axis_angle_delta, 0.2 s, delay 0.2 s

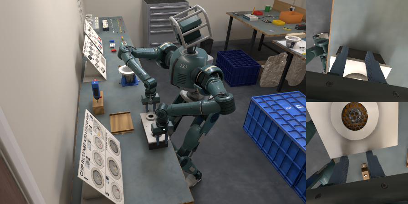R 327 11 65, -2 -3 -100, 94 -33 -1, 35. L 421 283 65, 1 2 -100, 94 -33 0, 34. Base. Camera 950 1037 971, -44 -70 -57, -85 53 0

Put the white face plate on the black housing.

right position: 0.3 0.8 -0.8; rotation: 0.89 -0.45 0.01 1.9; gripper: 3.4
left position: -0.3 -0.9 -1.0; rotation: -0.89 0.35 -0.30 1.5
